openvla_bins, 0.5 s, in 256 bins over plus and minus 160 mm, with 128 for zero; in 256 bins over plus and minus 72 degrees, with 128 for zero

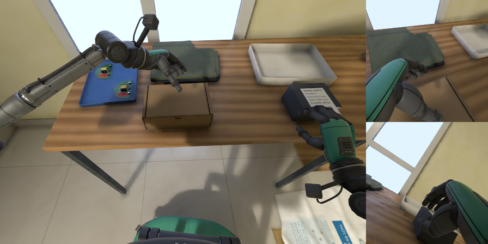R 334 -1 473, -8 -34 94, 1 -94 -34, 28, tips 15 26 125, 21 68 126, 4 69 126, -12 69 122, -27 71 109. L -8 -141 537, 67 56 49, -11 72 -68, 90, tips 15 6 125, 21 -99 125, 4 -100 126, -12 -100 122, -28 -99 105. Base. Head 6 47. Camera 1265, -1 -57 -82

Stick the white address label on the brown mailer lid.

201 128 123 133 134 126 74 128 128 128 128 128 128 128 128 128 128 128 128 128 128 128 128 128 128 128 128 128 239 128 128 128 128 128 128 128 128 128 128 128 128 128 128 128 128 128 128 128 128
